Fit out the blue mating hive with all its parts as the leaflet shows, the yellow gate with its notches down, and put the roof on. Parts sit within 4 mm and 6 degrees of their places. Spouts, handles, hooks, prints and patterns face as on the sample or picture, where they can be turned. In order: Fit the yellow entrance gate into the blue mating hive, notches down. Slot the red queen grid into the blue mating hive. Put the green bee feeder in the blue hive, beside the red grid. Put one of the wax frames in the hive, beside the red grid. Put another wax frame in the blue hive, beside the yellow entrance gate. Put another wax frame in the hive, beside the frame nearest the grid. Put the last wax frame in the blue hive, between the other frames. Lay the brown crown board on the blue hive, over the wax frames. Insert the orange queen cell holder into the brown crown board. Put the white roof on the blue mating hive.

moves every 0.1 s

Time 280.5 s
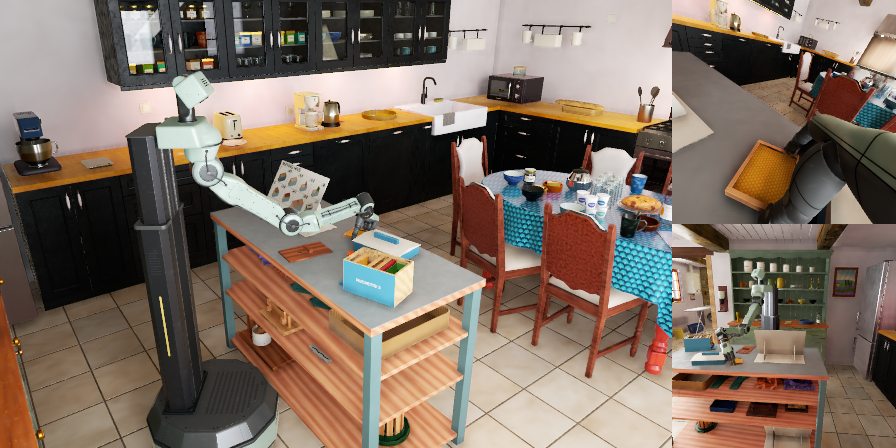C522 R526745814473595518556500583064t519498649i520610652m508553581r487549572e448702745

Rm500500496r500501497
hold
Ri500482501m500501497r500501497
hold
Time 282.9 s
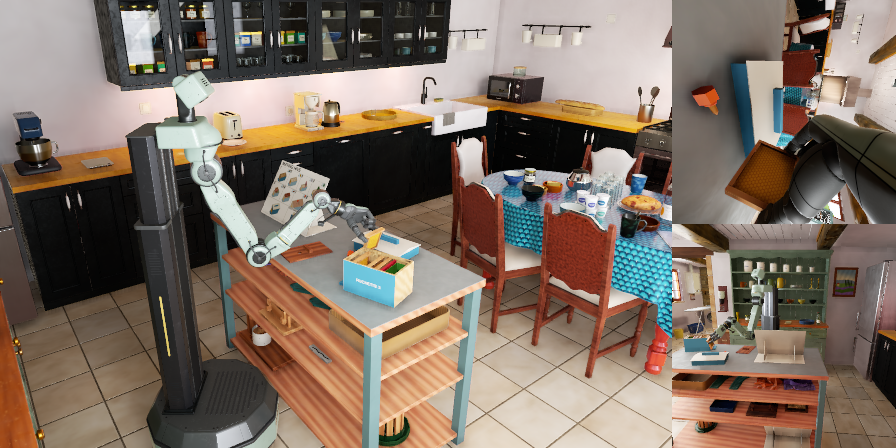C522 R536717738565554447560506580064t520498649i520610652m508554575r486552567e415730727

R527523467493496485500
R525525474496496487500
R518524482497497491500
R512521489498498494500
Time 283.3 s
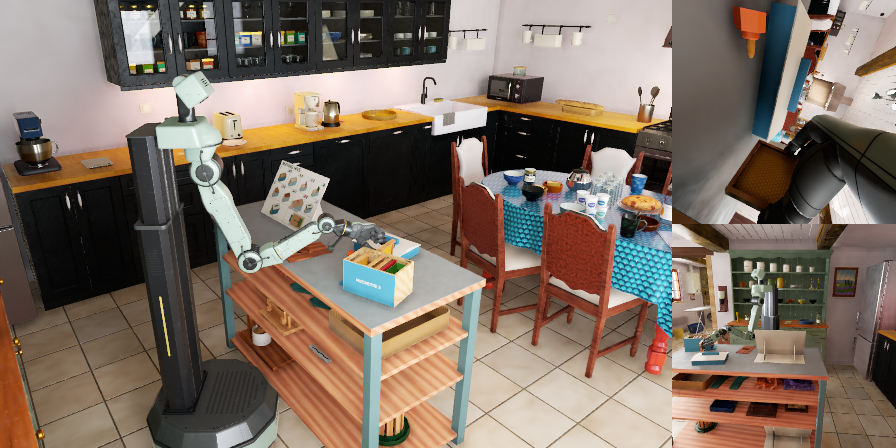C522 R547726726576537447557502582064t520498649i520610652m508554575r486552567e409733722

R507515495
R503509499500499498500
R501504500
hold
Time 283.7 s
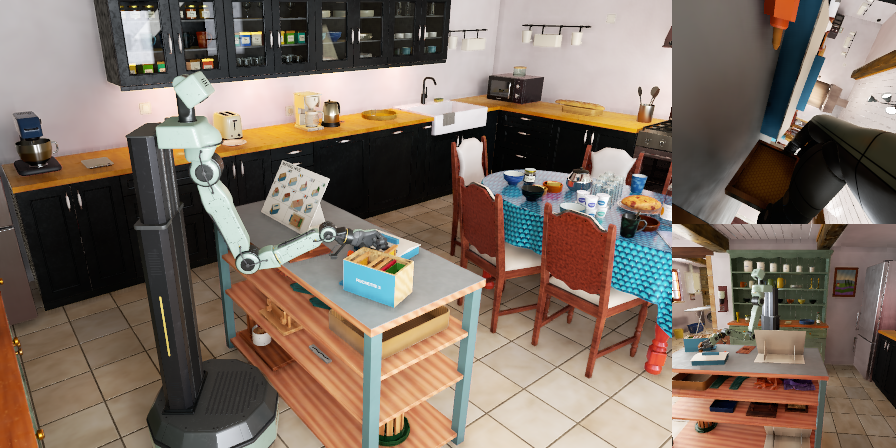C522 R549730724578534448556500583064t520498649i520610652m508554575r486552567e407733721

hold
hold
hold
R500504500
R500507500
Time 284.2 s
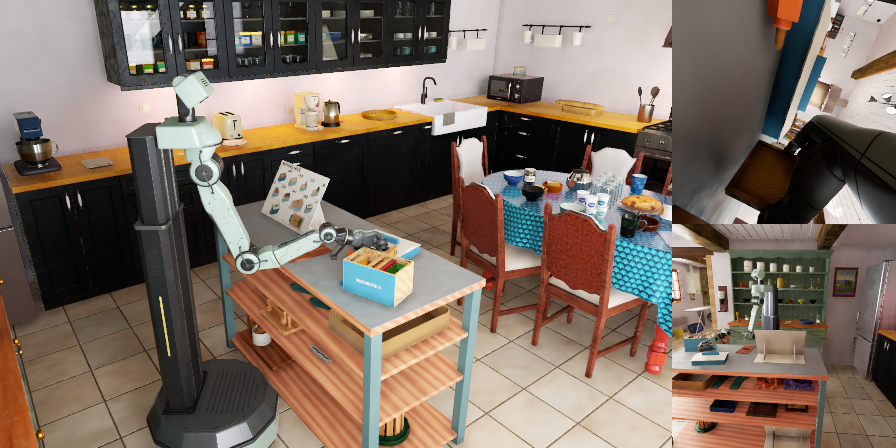C522 R549732724578534448556500583064t520498649i520610652m508554575r486552567e407733721

R500506500500499499500
R500504501
hold
R500501500
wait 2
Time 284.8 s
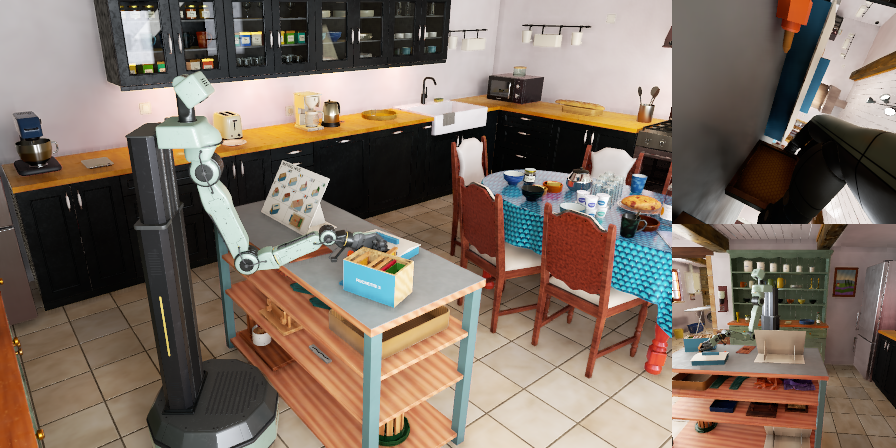C522 R549733725579533448555500584064t520498649i520610652m508554575r486552567e406733721

Rt500514501i500491501
Rt501500500i500501500
Rt500499500
Ri500502500
Ri500501500
Rt500500501i500501500
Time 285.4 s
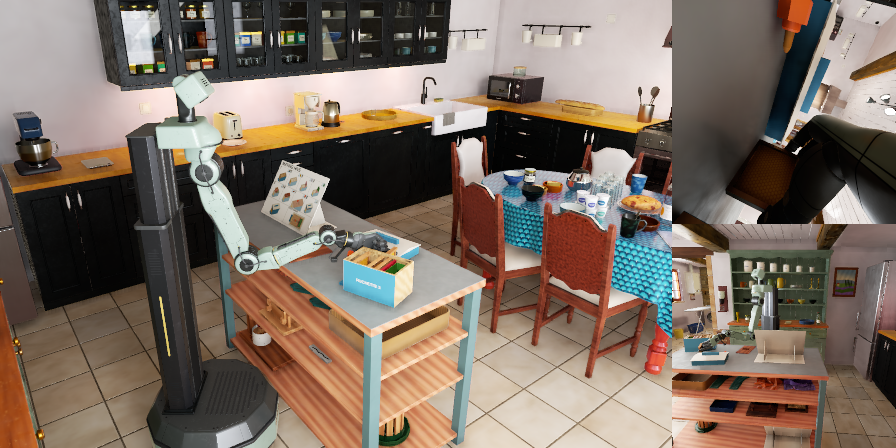C522 R549733725579533448555500584068t520496648i520612652m508554575r486552567e406733721

Rt500496500i500502499
Rt501496500
Rt500496500i500504499m500499503r500499502
Rt500496499i500507498m500499507r501497507
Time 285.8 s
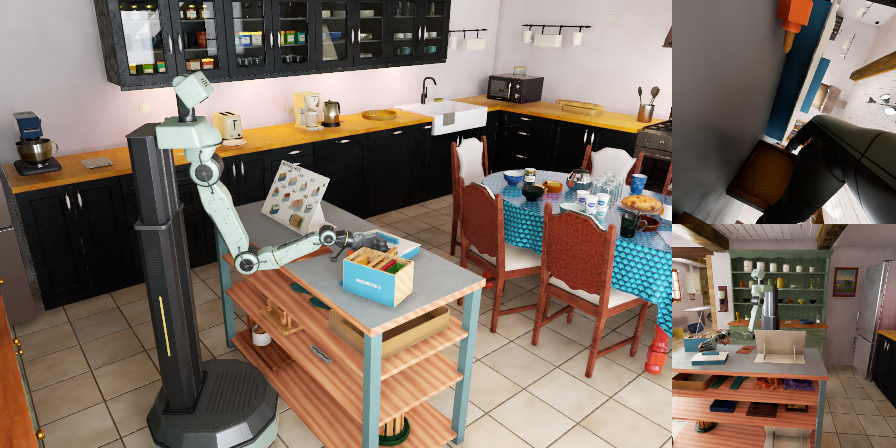C522 R549733725579533448555500584073t520491649i520615651m508553576r486551567e406733721

Ri500508498m500500507r501497508
Rt500499500m500500507r501498508
Rm500500507r500500506
hold
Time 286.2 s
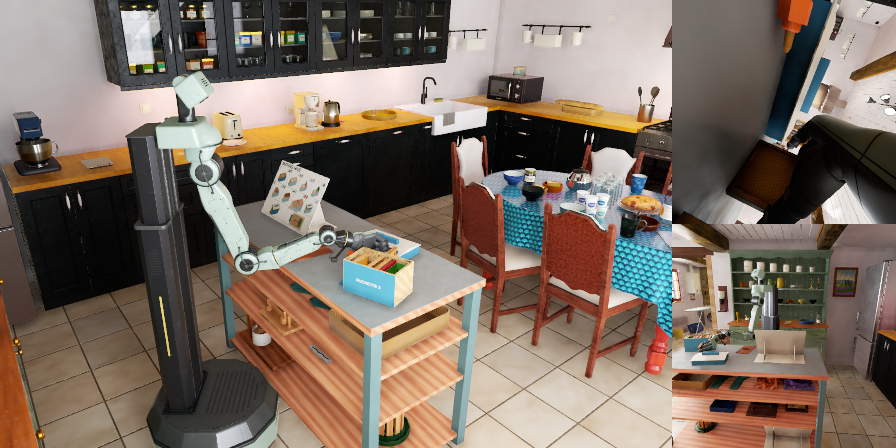C522 R549733725579533448555500584079t520489648i520622649m508553586r487548577e406733721

Rm500500504
Ri500501500r500500501
hold
hold
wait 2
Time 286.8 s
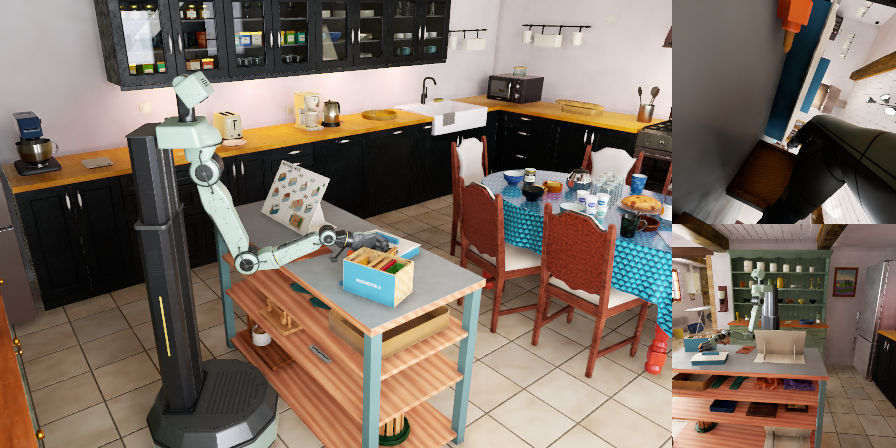C522 R549733725579533448555500584080t520489648i519623649m508553590r487549579e406733721

R497499502
R492499505
R488498508
R486497510
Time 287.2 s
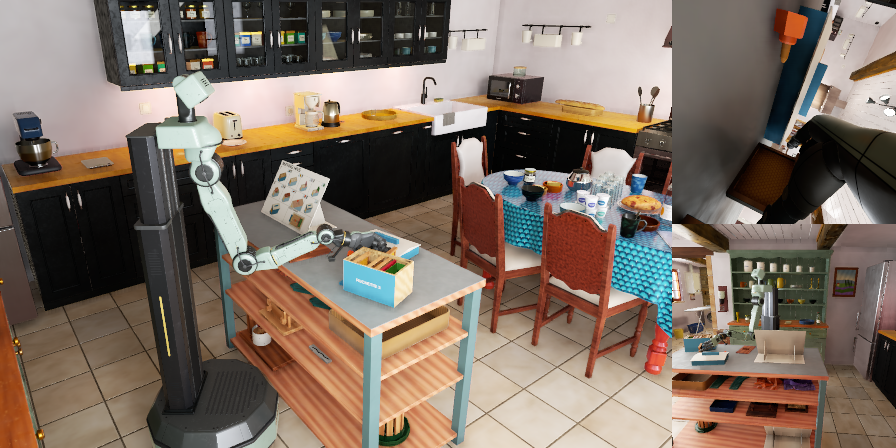C522 R546733726579533448555500584080t520489648i519623649m508553590r487549580e404734721

R488498508
R494500504
hold
R501500500
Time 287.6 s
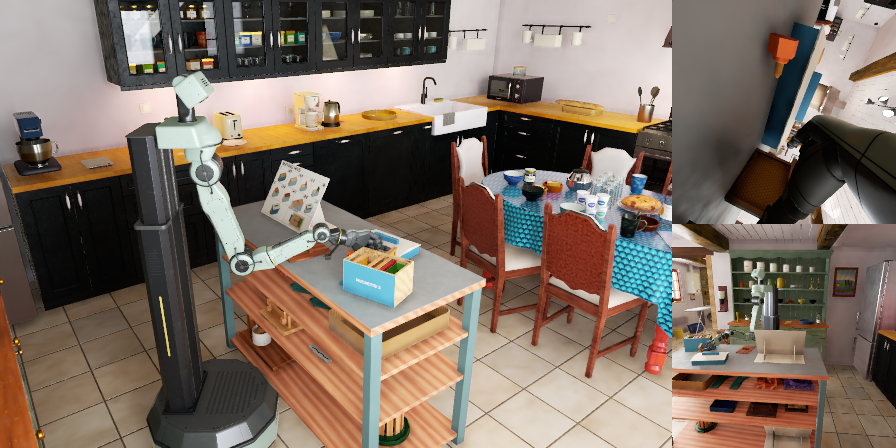C522 R543733729579533448555500584080t520489648i519623649m508553590r487549580e401735721

hold
hold
hold
R500499500
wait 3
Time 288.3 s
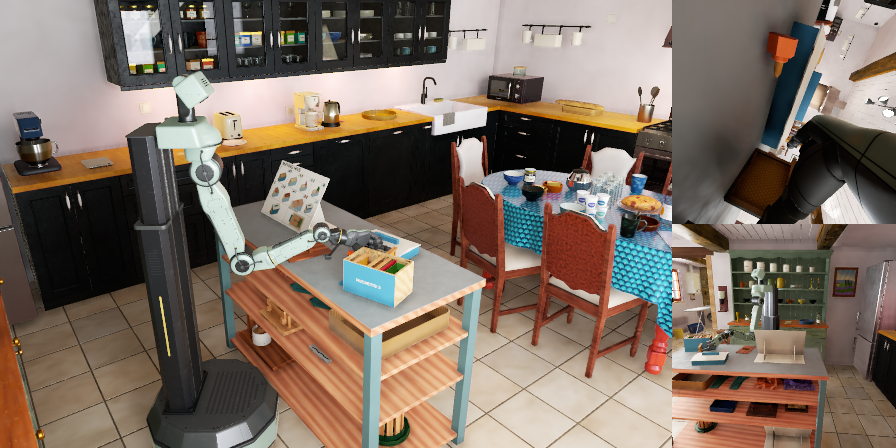C522 R543732729579533448555500584080t520489648i519623649m508553590r487549580e401735721

R494498504501502500500t500506501i500497501
R489496508502504500500t500509501i500493501
R489492509505509501500t500511500i500491501
R492489508508515501500t500510500i500490500
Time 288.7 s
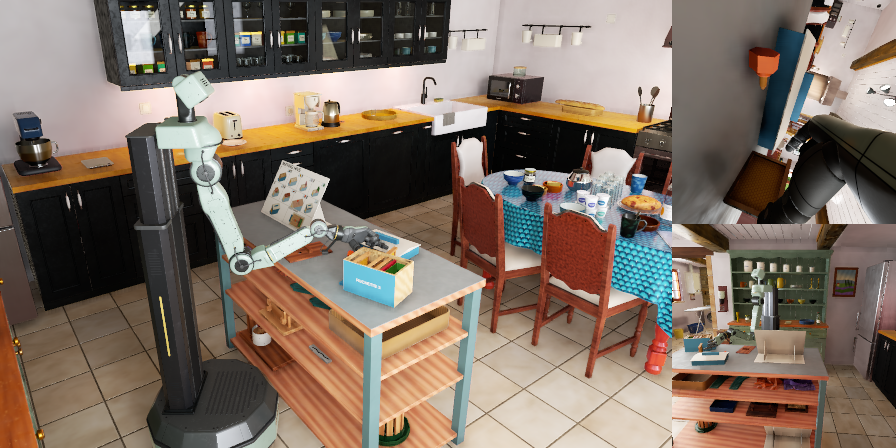C522 R539730731573537442563496577064t520500649i520614650m508553590r487549580e400735723

R497487506509519501500t500510500i500491500
R501485503511522501500t500510500i500490500
R505483500512523501500t500511500i500490500
R508483498512524501500t500510500i500490500
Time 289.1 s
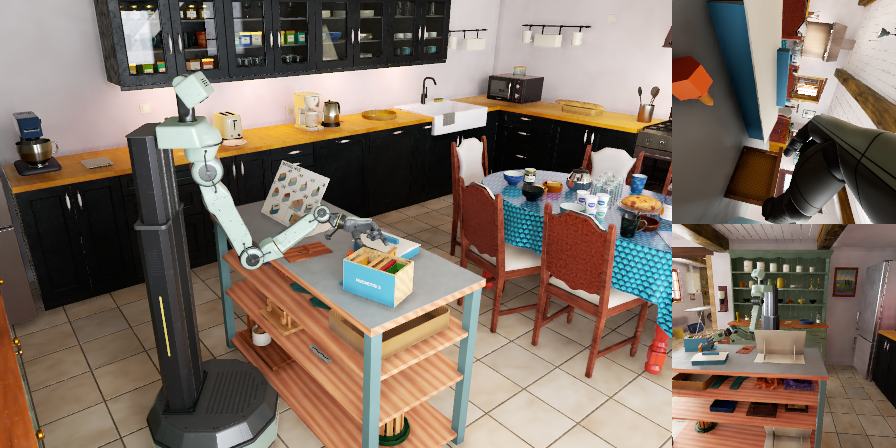C522 R538724732550549429585486551045t520513649i520601650m508553590r487549580e409732729

R510482496513525502500t500509500i500490500
R512482494513525502500t500509500i500489500
R514481493513525501500t500509500i500489500
R515482493513525501500t500508500i500495500
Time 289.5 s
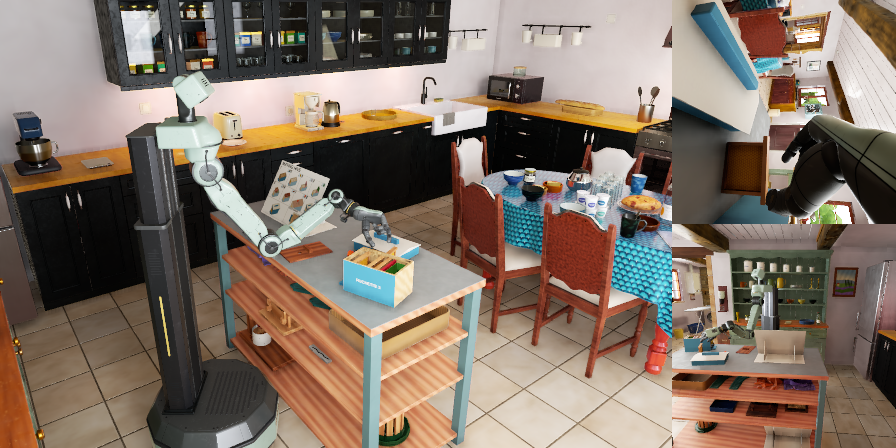C522 R543716729521565427598481511027t520524649i520588650m508553590r487549580e427722737

R514483492513525502500t500503500i500496500
R514485491513525502500t500499499i500497499
R514489491512524501500t500503499i501493499m500500499r500500499
R513493491512523501500t500502500i500499500m499500500r500500501
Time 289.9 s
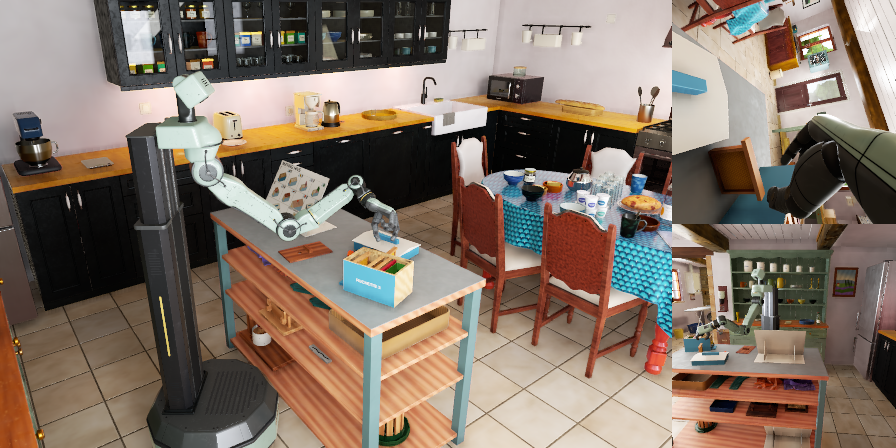C522 R548712725492578438594486470022t520527648i520583650m508553589r487549579e446706742

R510497492511521501500
R508501493510518501500r500500501
R507506495508514501500
R505510496506510500500
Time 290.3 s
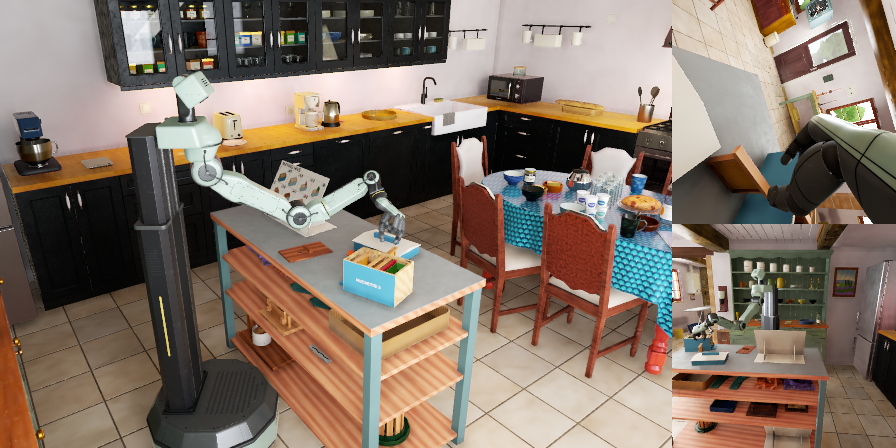C522 R550713723477586454583493445022t520527649i520585650m507553590r487549580e457692741

R503511498504506500500
R501508499
R500504500
R500502500
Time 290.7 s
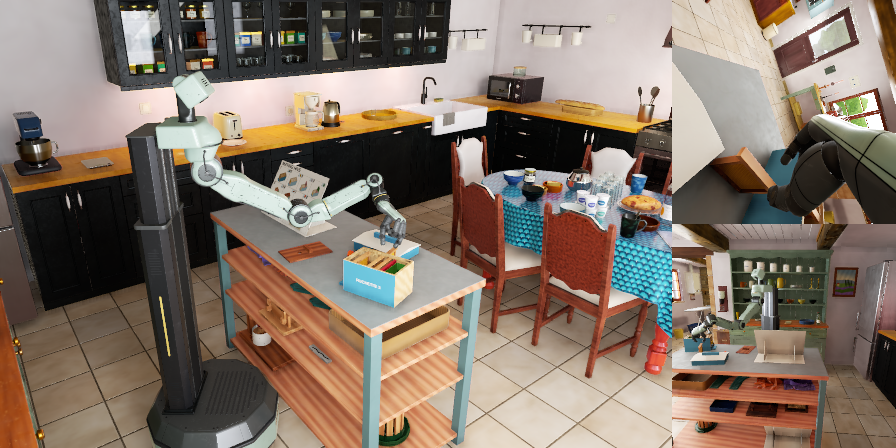C522 R551716723475587457581495442022t520527649i520585650m507553590r487549580e459690741

hold
hold
hold
R499506500t500503500i500498500
R499512500500499500500t499506500i500495500
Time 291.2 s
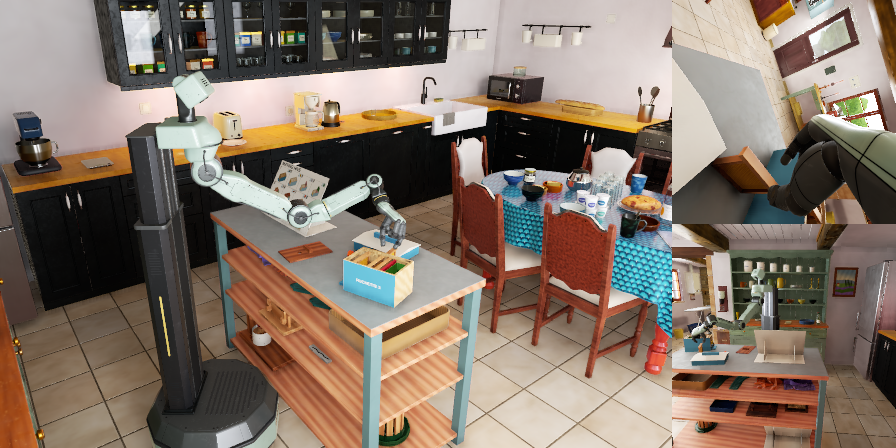C522 R551718723475587457582495442020t520529649i520584650m507553590r487549580e458691741

R499516500i500495500
R500515500t500503499i500496499m501500500r500500499
R500513500t501510498i501489498m501500497r500500497
R500510500t500502500i500498500m501500500r500500499
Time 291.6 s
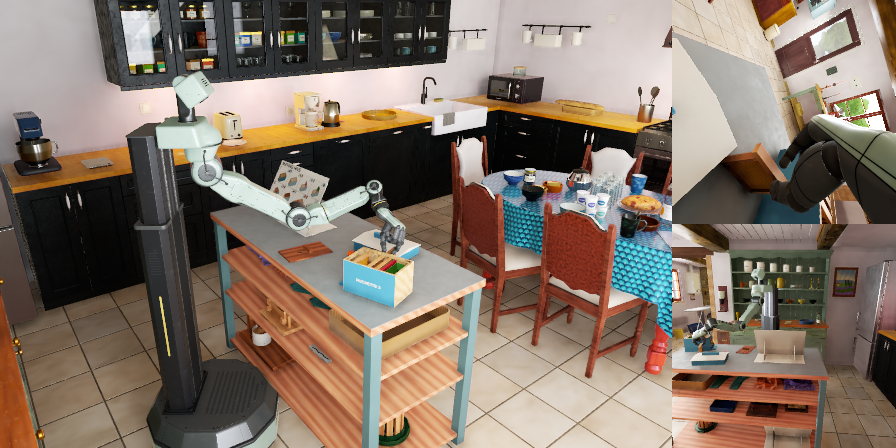C522 R551724723475587456582495443007t520537648i521575649m508553588r487549578e457693740

Rt501506499i501494499m500500499r500500499
R500502500t499496501i499504501m499500502r500500502
hold
R499500500r500500501
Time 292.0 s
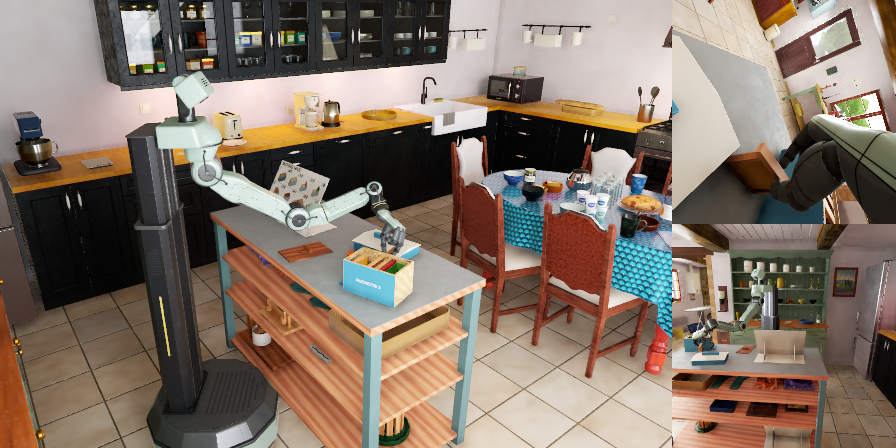C522 R551725723476587456582494443011t519535649i521577650m508552590r487549580e457694740

Rt500498500
Rt500502500i500498500
Rt500506500i500495500
Rt500505500
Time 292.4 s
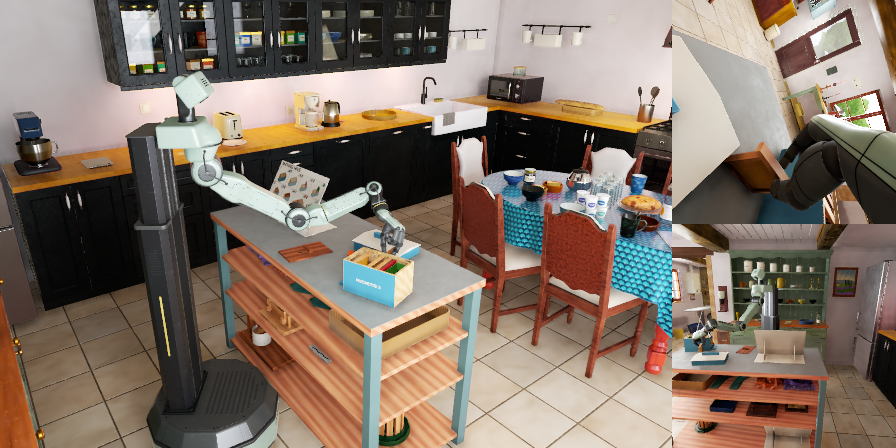C522 R551725723476587456582494443007t519538649i521575650m508553590r487549580e456694740

Rt500505500i501495500
Rt500504500
Rt501503499i501496499m500500499r500500499
Rt501508497i501491497m500500496r500500497
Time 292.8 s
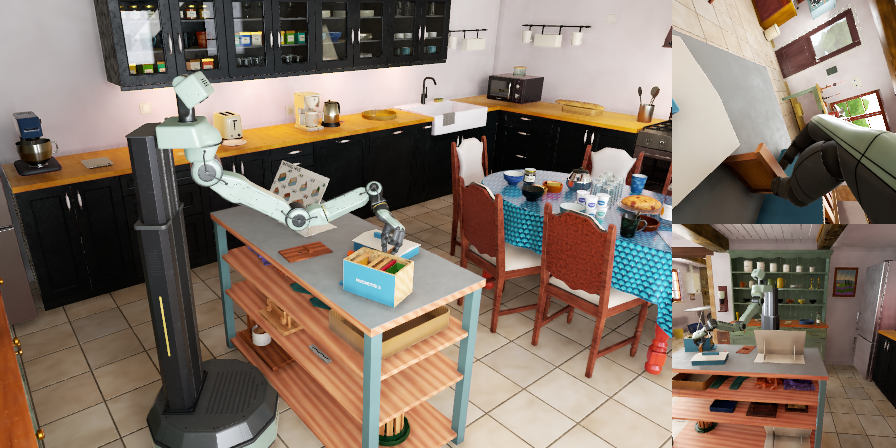C522 R551725723476587456582494443004t520539649i521573650m508553589r487549579e456694740

Rt501512496i501487496r500500496
Rm500500496
Ri502488496m500500496r500500497
Rt501512496r500500497
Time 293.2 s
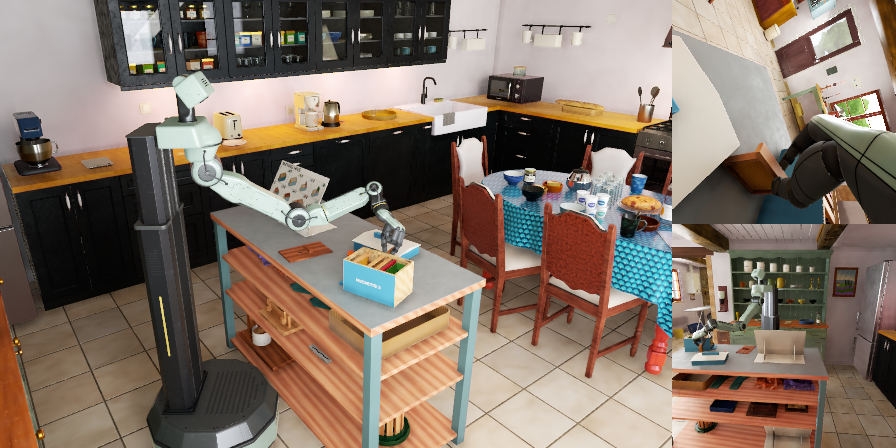C522 R551725723476587456582494443003t519540648i521571650m508553584r487549575e456694740

Rm500500496r500500497
Rm500500496r500501497
R500498500r500501497
R500492500m500500497r500501497
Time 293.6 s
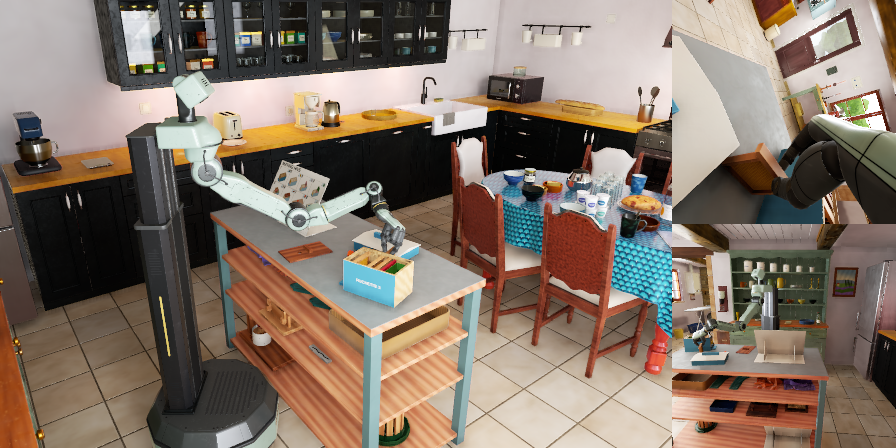C522 R551725723475587456582495443003t519540648i521571650m508553580r487550571e456694740

R500483500m500500497r500501497
R501469499499500500500
R501456497m500501498r500501498
R501445494499500501500
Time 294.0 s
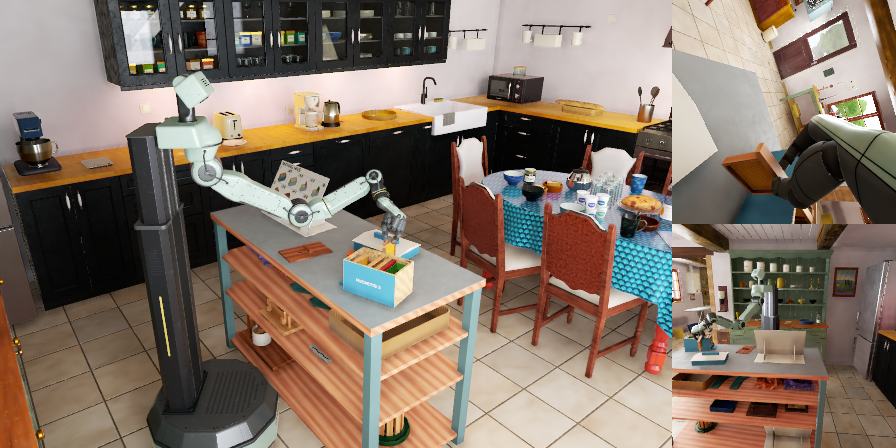C522 R551709722476586456582494443003t519540648i521571650m508554577r487551568e459690741

R500442489498500501500
R499444483498501500500
R497451476497502501500
R494464465498503502500
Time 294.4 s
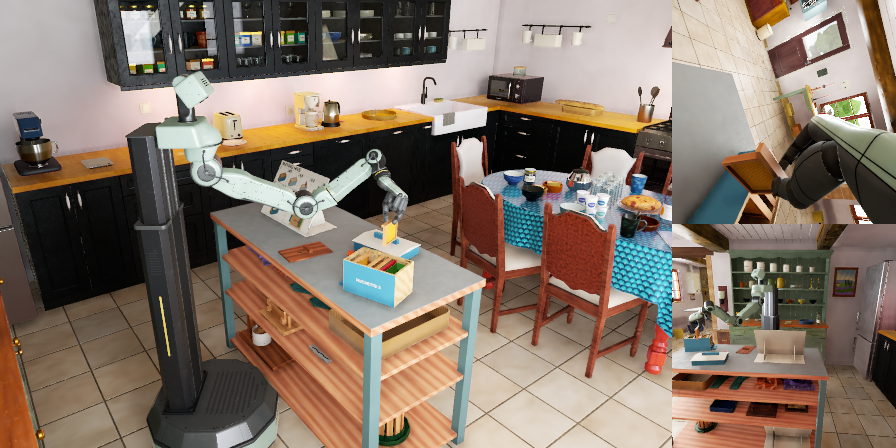C522 R550686713474584453581493442003t519540648i521571650m508554576r487551567e465681739

R489478457501504503500
R487490455502503502500
R487497458503502499500
R490505469502501498500
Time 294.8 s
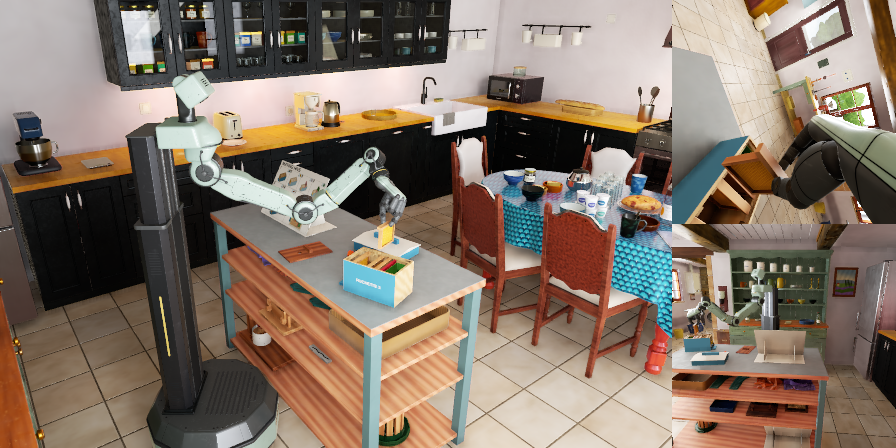C522 R545682694472586458579495439003t519540648i521571650m508554576r487551567e466682728

R493509481501500498500
R497510492
R500507497
R500504499
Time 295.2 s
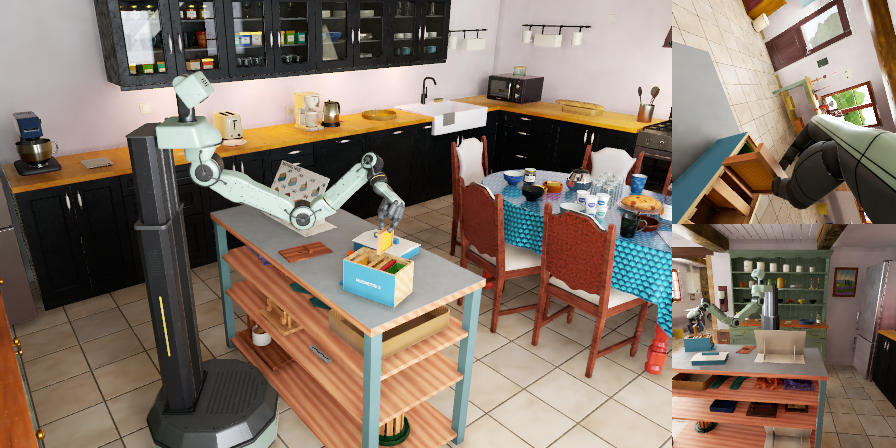C522 R544686691473587458579495439003t519540648i521571650m508554576r487551567e464686725

hold
Rt502512497r500501500
hold
hold
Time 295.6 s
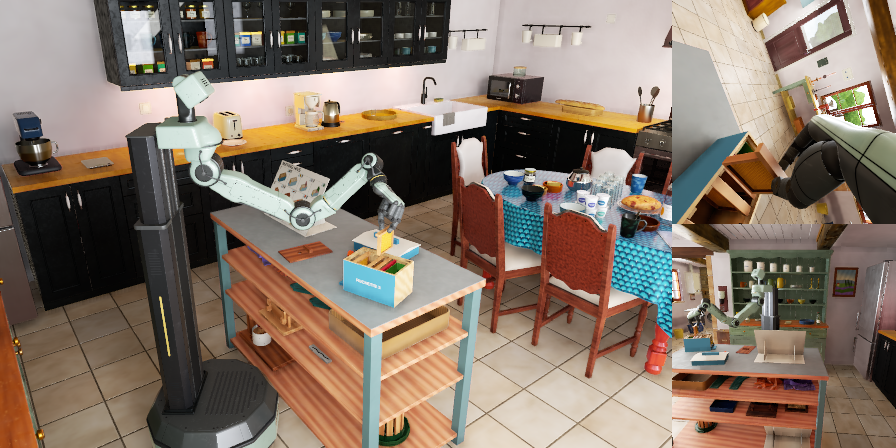C522 R543686691473587458579495439004t520540648i521571650m508554576r487552567e464687725

B496500500
B485500500
B472500501
B465500503
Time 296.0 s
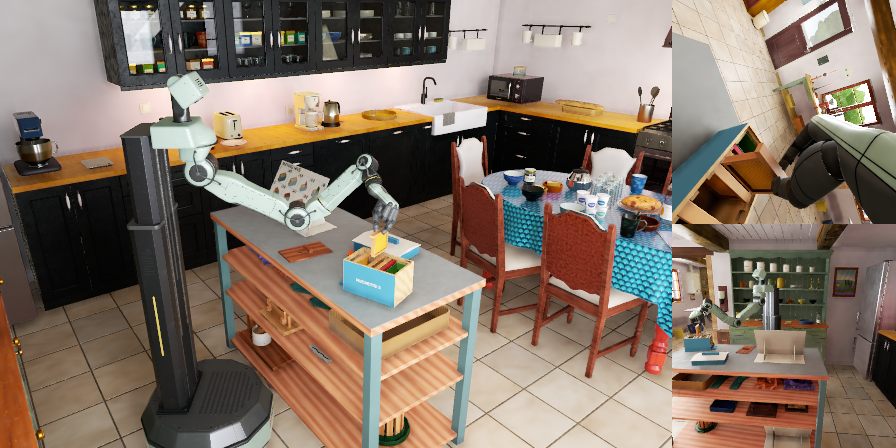C522 R536687689472586458579495438004t520540648i521571650m508554576r487552567e457686724

B467500504
B478500503
hold
hold
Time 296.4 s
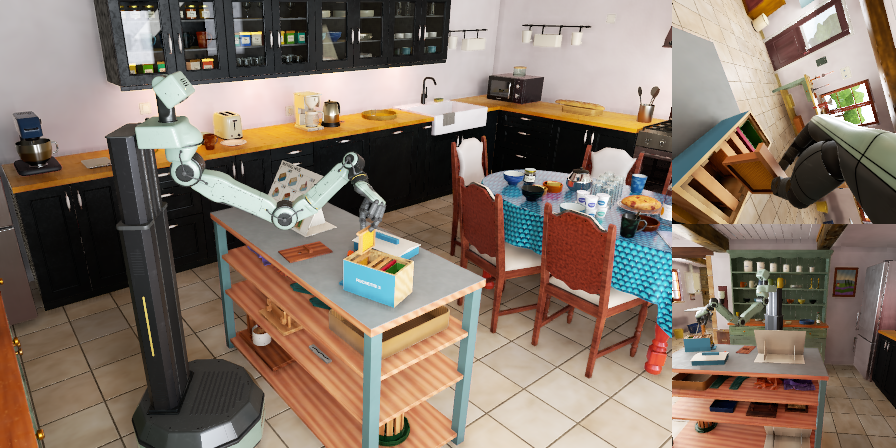C522 R527686692474587458579495439004t520540648i521571650m508554576r487552567e447687725

hold
hold
hold
hold
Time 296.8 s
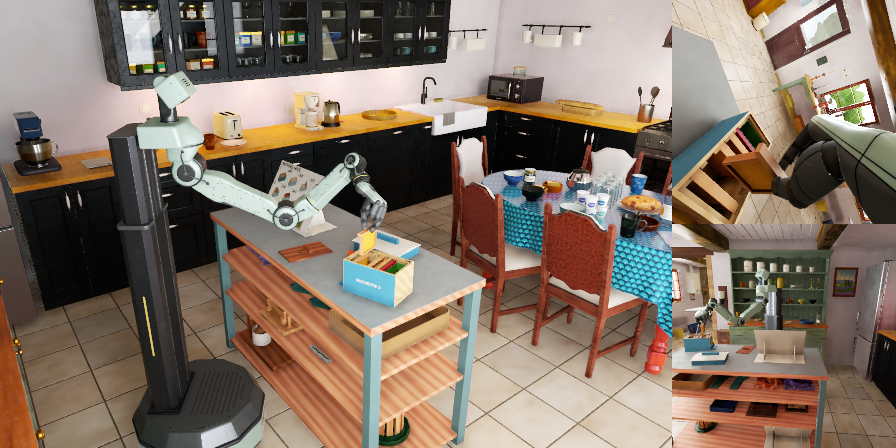C522 R527686691473587458579495439004t520540648i521571650m508554576r487552567e448687725

hold
hold
hold
hold
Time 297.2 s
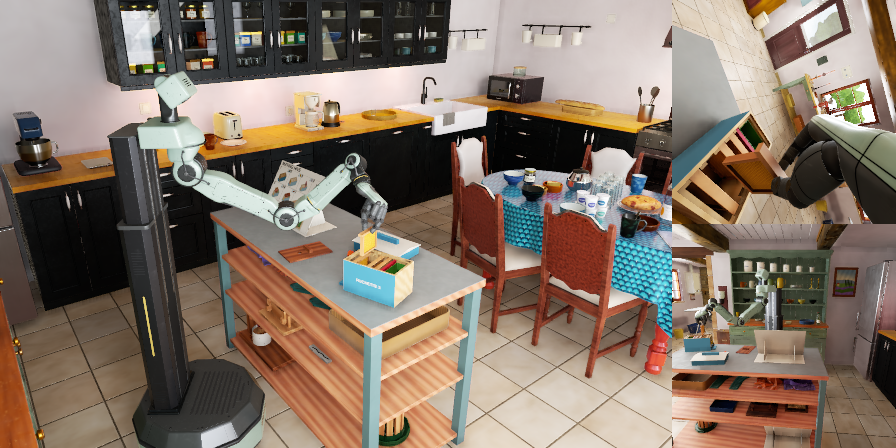C522 R528686691473587458579495439004t520540648i521571650m508554576r487552567e448687725

R499501500
R499504500500500499500
R499507500
R499508501499500499500
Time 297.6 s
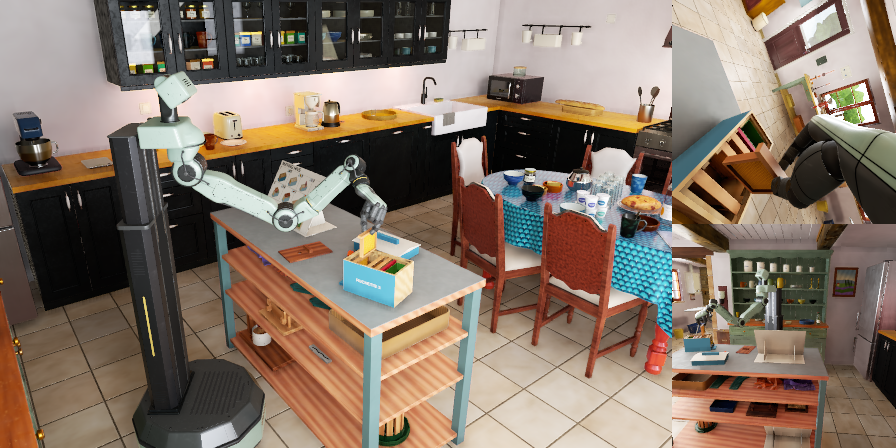C522 R527688691474587458579494439004t520540648i521571650m508554576r487552567e447688725

R499506501
R500503500
hold
hold
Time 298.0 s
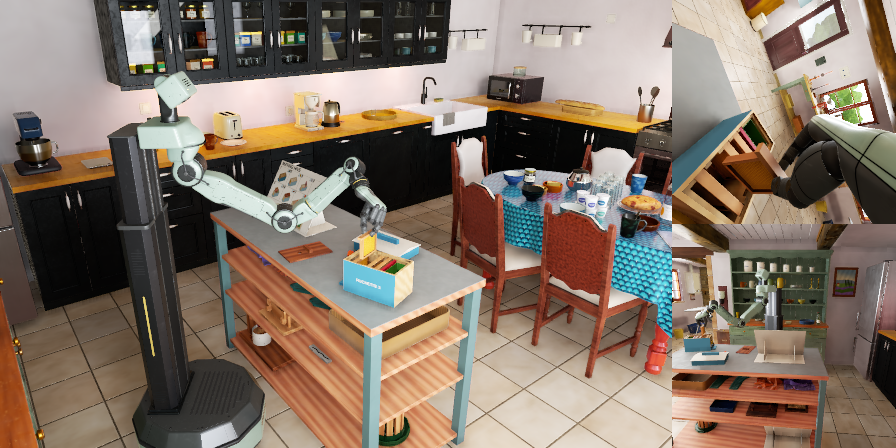C522 R527690691474587457579493439004t520540648i521571650m508554576r487552567e446690725

hold
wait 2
R500506500
R500513500
R500521500
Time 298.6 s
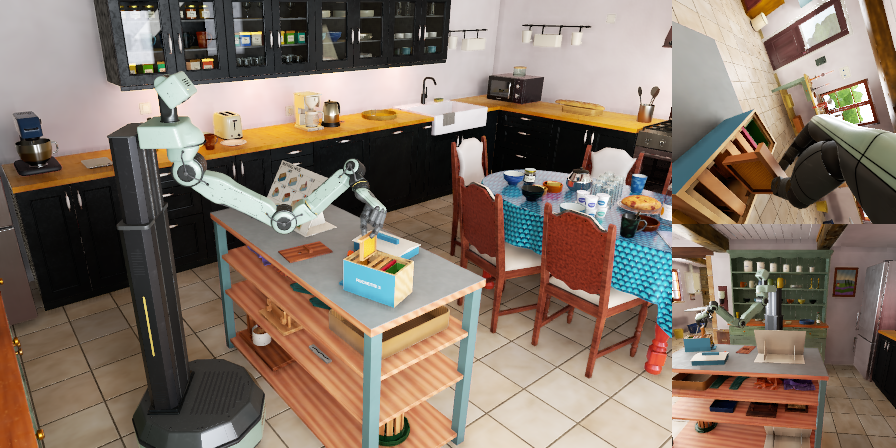C522 R527692691474587457579493439004t520540648i521571650m508554576r487552567e445691725

R500526500
R500530500
R499530500
R499527501
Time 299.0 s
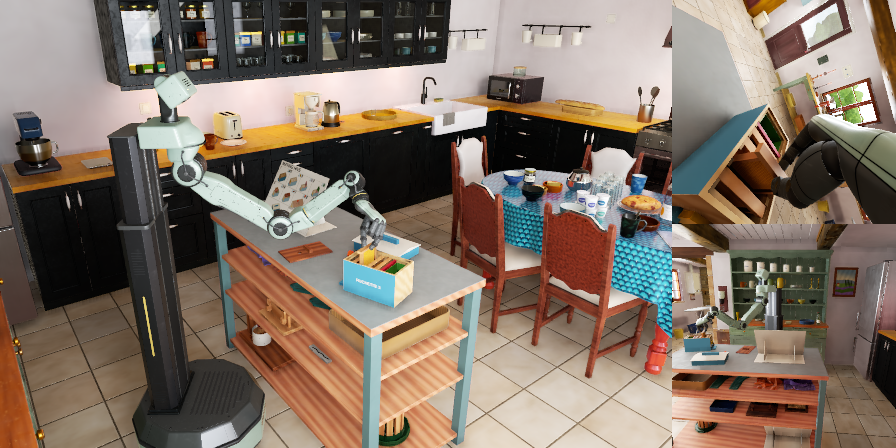C522 R527705691474587457579493439004t520540648i521571650m508554576r487552567e441697725

R499521501
R499513501
R500507500
R500503500501500500500
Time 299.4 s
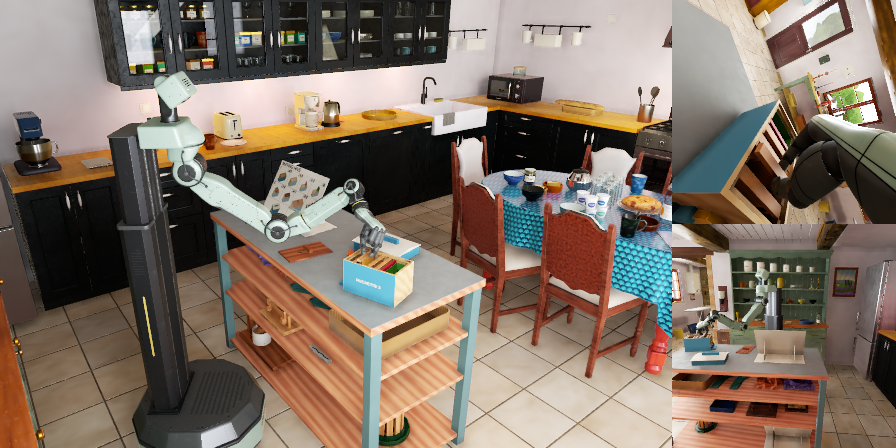C522 R527712691474587457579493439004t520540648i521571650m508554576r487552567e439700725

hold
hold
hold
hold
R499501500498500501500
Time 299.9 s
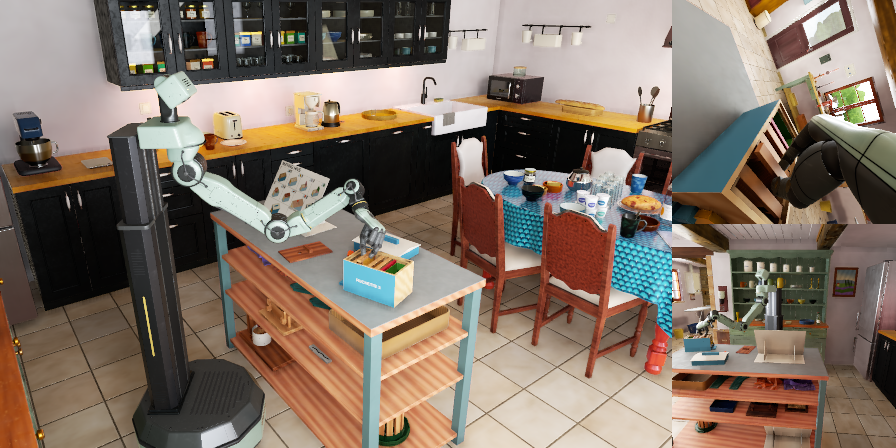C522 R527712691474587458579494439004t520540648i521571650m508554576r487552567e439700724

R499503501496500502500
R499504501497500502500
R500504501
R501502501
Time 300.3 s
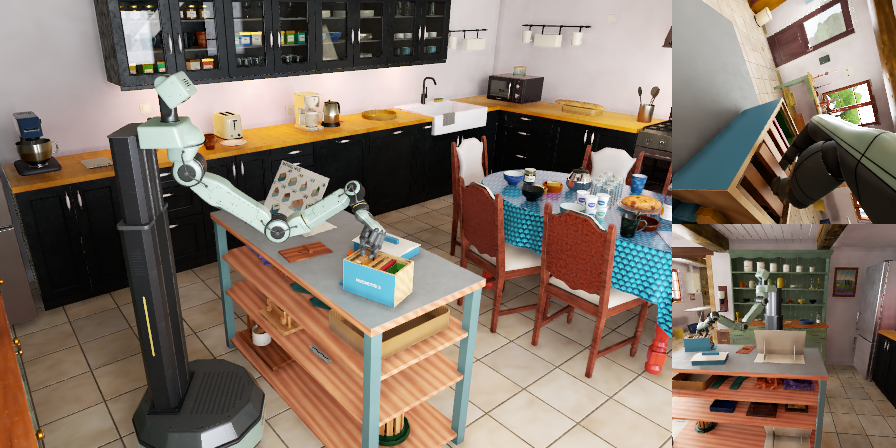C522 R526714691472585455579493439004t520540648i521571650m508554576r487552567e438700725

R501500502
R500500501501500499500
R499500499502500498500
R499499499502500499500
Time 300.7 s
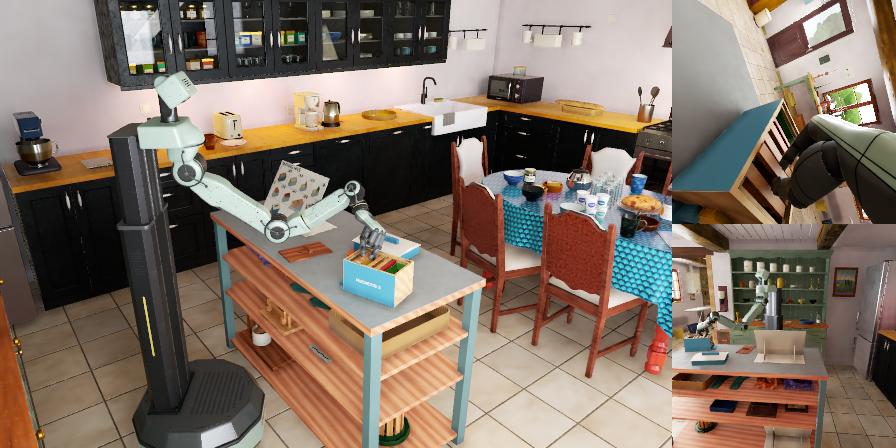C522 R527714691473586456579493439004t520540648i521571650m508554576r487552567e438701725

R500500499
hold
R500500500
Rt502509498i501492498
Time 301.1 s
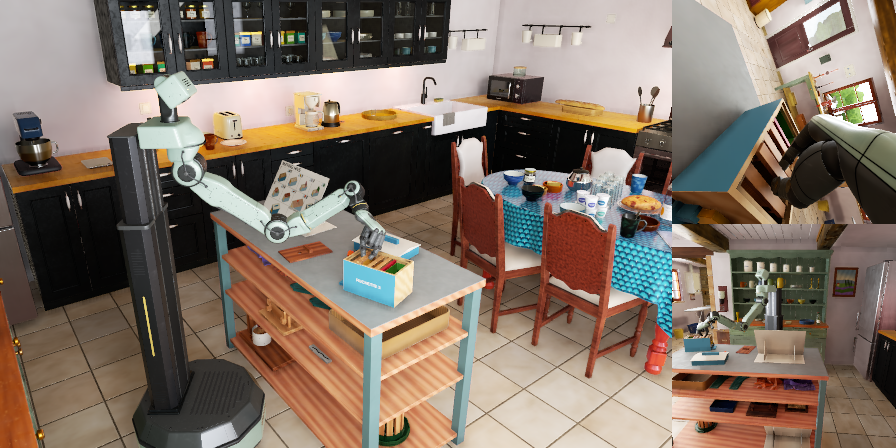C522 R527714691473586457579494439004t520540648i521571650m508554576r487552567e438701725

Rt500503499i500497499
Rt500499500i500501500
hold
Rt500499500
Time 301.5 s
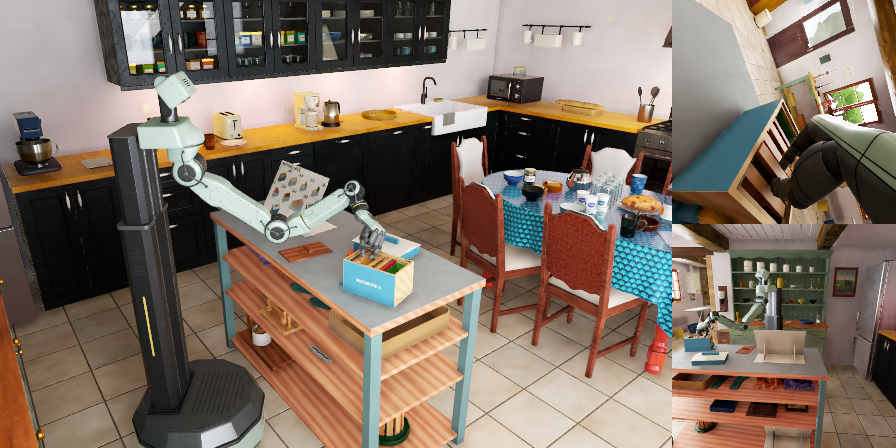C522 R527714691473586457579494439006t520538648i521573650m508554576r487552567e438701725

Rt500499500i500501500
Rt500498500
Ri500502500
Ri500501500
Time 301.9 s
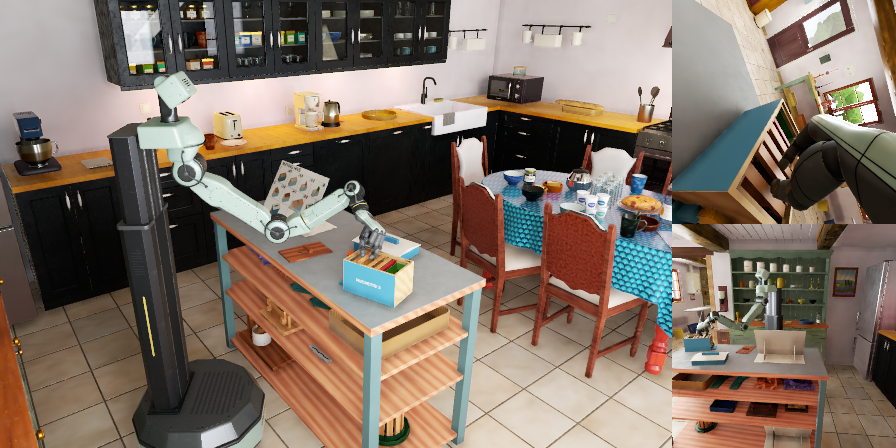C522 R527714691473586457579494439008t519537648i521574650m508554576r487552567e438701725

hold
hold
R501500499
R502501498
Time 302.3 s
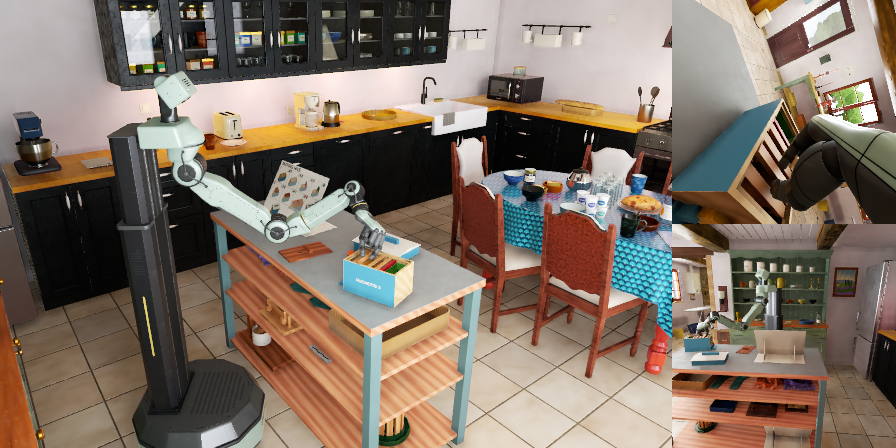C522 R527714691473586457579494439009t519536648i521575650m508554576r487552567e438700725

R502501498
R502501498
R503502498t501501500
R503502498
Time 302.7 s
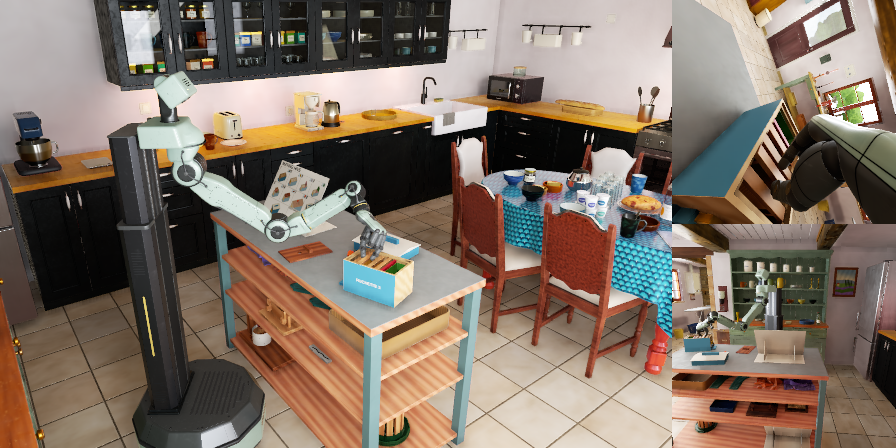C522 R528714690473586457579494439010t518535649i521575650m508554576r487552567e439700724

R503502498
R503502498
R502500498m500500502r500499503
R500498499i499502500
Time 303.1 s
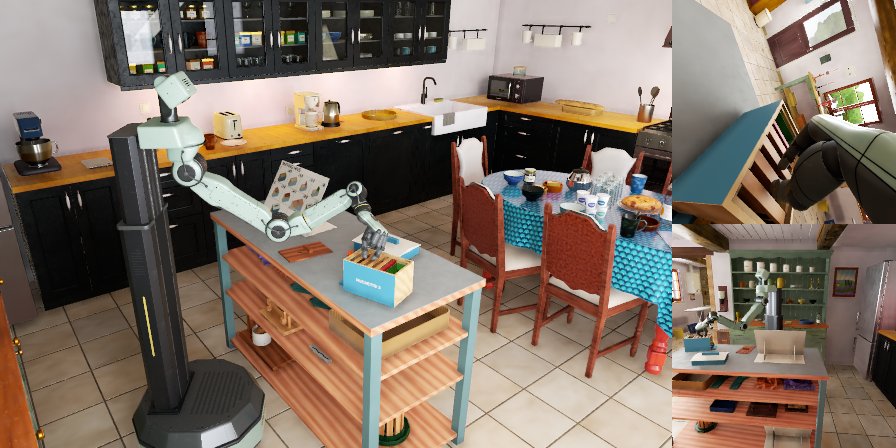C522 R529714690473586457579494439008t520536649i521574650m508554576r487552568e439699724

R500493500m500500502
R500488500m500499506r500498504
R500486500m500500505r500499506
R500489500m500499508r500499506
